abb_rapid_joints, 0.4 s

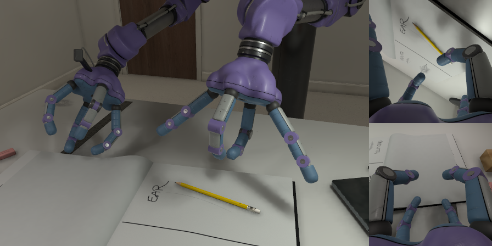R joints 43 -3 36 32 -29 110, 917 -154 74, 81 23 -54, -17 -79 -59, 93, tips 0 -50 179, 50 0 179, -5 63 181, -51 1 179. L joints 40 -7 56 14 -77 32, 839 180 97, 51 0 -86, -85 -10 -51, 44, tips 0 32 163, 141 0 162, 0 -32 163, -146 0 158. Camera 1275 426 430, -70 -54 -46, -59 81 -4
T_ROB_R: MoveAbsJ [42.7,-3.4,36.5,31.7,-29.2,110.4], vmax, fine, tool0;
T_ROB_R: g_MoveTo 93.0;
T_ROB_R: Set_thumb [0.0,-49.5,178.8];
T_ROB_R: Set_index [49.7,0.0,179.0];
T_ROB_R: Set_middle [-4.9,63.0,181.4];
T_ROB_R: Set_ring [-51.3,1.5,179.0];
T_ROB_L: MoveAbsJ [40.1,-7.2,56.0,13.9,-77.4,31.7], vmax, fine, tool0;
T_ROB_L: g_MoveTo 44.4;
T_ROB_L: Set_thumb [0.0,32.1,163.1];
T_ROB_L: Set_index [141.3,0.1,161.8];
T_ROB_L: Set_middle [0.0,-31.9,162.7];
T_ROB_L: Set_ring [-145.7,0.0,157.7];

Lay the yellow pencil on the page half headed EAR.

T_ROB_R: MoveAbsJ [32.8,-3.3,61.3,28.6,-45.6,123.7], vmax, fine, tool0;
T_ROB_R: g_MoveTo 80.5;
T_ROB_R: Set_thumb [0.0,-49.7,178.8];
T_ROB_R: Set_index [49.4,0.0,179.1];
T_ROB_R: Set_middle [-0.1,50.8,179.2];
T_ROB_R: Set_ring [-50.6,0.4,178.9];
T_ROB_L: MoveAbsJ [26.8,-5.4,79.7,20.0,-76.5,29.1], vmax, fine, tool0;
T_ROB_L: g_MoveTo 44.1;
T_ROB_L: Set_index [145.8,0.1,157.8];
T_ROB_L: Set_middle [0.0,-32.2,162.6];
T_ROB_L: Set_ring [-145.1,0.0,158.5];
